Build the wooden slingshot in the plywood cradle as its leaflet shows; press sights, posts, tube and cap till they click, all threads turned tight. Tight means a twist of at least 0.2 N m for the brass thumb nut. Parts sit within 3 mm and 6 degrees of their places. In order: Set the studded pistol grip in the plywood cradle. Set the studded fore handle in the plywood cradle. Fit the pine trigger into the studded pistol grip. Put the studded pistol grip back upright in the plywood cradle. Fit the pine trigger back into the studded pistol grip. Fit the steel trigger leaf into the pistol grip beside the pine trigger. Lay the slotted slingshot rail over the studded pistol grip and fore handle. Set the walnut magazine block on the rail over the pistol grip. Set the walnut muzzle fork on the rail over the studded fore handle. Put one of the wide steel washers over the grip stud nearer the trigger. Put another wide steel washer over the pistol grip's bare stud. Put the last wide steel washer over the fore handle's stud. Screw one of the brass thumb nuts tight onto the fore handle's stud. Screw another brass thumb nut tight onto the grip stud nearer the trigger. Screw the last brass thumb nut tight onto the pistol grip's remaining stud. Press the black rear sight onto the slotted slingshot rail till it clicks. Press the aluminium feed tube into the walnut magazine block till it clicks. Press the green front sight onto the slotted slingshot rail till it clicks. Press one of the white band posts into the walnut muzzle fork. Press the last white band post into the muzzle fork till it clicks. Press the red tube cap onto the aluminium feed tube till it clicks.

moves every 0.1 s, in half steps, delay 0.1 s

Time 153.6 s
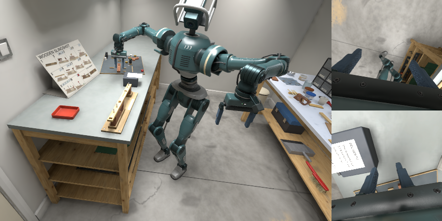C535 R423647590500600500400500492042e469583649 L577609388500600500400500505110e631562440

R474520604501494502500e554492524
R476528603501494502500e543496517
R475534602500494500500
R475538602500494500500
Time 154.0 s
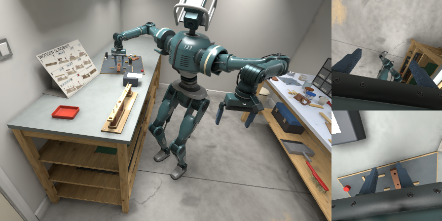C535 R418652612500600499401500488042e479581653 L577609388500600500400500505110e631562440

R476540600
R476540596501496502500e512504504
R477538591501494502500e503506501
R481532577e495508499
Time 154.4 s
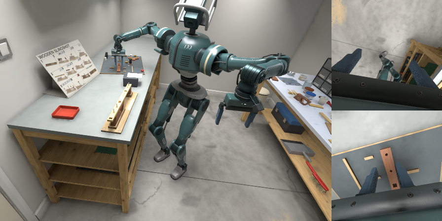C535 R413661633500600499401500484042e481582654 L577609388500600500400500505110e631562440

R486522555e495508499
R492512533500498500500
hold
R499502503
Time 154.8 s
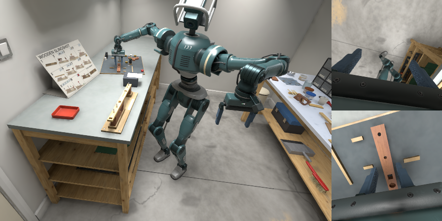C535 R411664641500600499401500483042e480583654 L577609388500600500400500505110e631562440

hold
hold
R499508498
R499516498
R499524498
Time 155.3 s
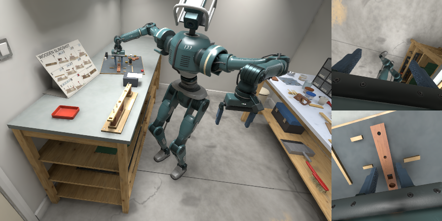C535 R411665641500600500401500483042e480583654 L577609388500600500400500505110e631562440

R499528498
R499526498501500502500
R500522500
R500512500
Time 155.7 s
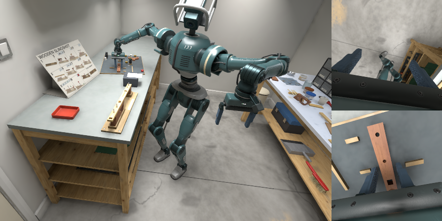C535 R411670641500600500402500483042e478583653 L577609388500600500400500505110e631562440

hold
hold
R500500500500500500474
hold
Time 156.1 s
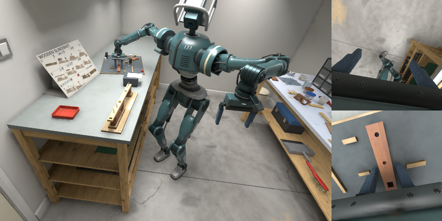C535 R411671641500600500402500483038e478583653 L577609388500600500400500505110e631562440

hold
hold
hold
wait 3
R500484500
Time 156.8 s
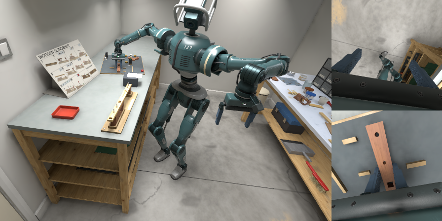C535 R411671641500600500402500483027e477583653 L577609388500600500400500505110e631562440

R500468496
R504458479
R509456457500502500500e515498505
R513458429e503500501
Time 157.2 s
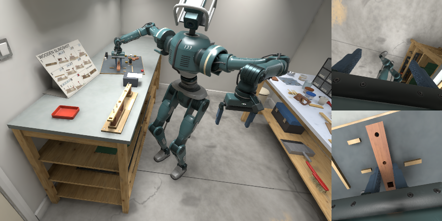C535 R411665638499600500401500483027e480582654 L577609388500600500400500505110e631562440

R515460407499504498500e497498499
R517464399499506498500e485498495
R516464397e476502491
R517464396500504500500
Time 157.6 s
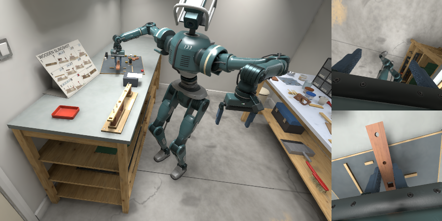C535 R414657618500600500401500486027e478582653 L577609388500600500400500505110e631562440

R517464396500504500500
R517466396499504498500
R516468397499506498500
R516472395
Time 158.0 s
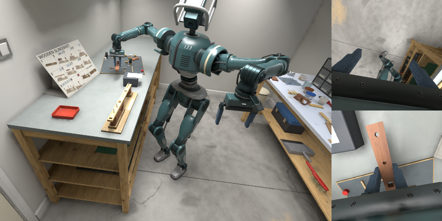C535 R418649596500600500401500489027e469582649 L577609388500600500400500505110e631562440

R516476395500504500500
R517480392500506500500
R517482392499506498500
R517484392499504498500
